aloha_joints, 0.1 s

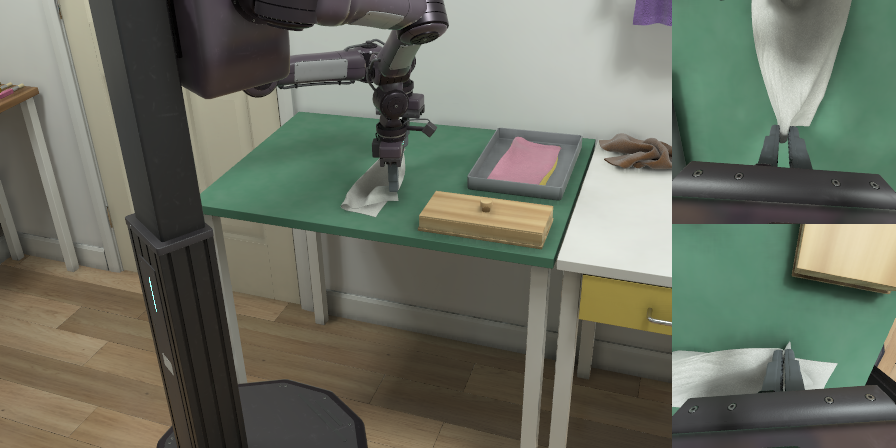R joints 73 -4 -124 63 -54 -1 25, 446 23 41, 0 0 -100, -69 -73 0, 3. L joints 25 -2 -8 62 -9 -87 50, 569 150 76, 0 1 -100, -54 84 1, 11. Torso joints 851. Base. Camera -539 -1282 862, 46 74 -49, 82 -56 -7
[0.428, -0.042, -0.136, 1.087, -0.166, -1.513, 0.873, 0.10, 1.280, -0.066, -2.163, 1.093, -0.937, -0.017, 0.429, 0.02, 0.851, 0.000, 0.000, 0.000]

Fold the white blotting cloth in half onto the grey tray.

[0.430, -0.048, -0.117, 1.088, -0.172, -1.521, 0.864, 0.05, 1.307, -0.053, -2.143, 1.136, -0.961, -0.023, 0.448, 0.00, 0.851, 0.000, 0.000, 0.000]
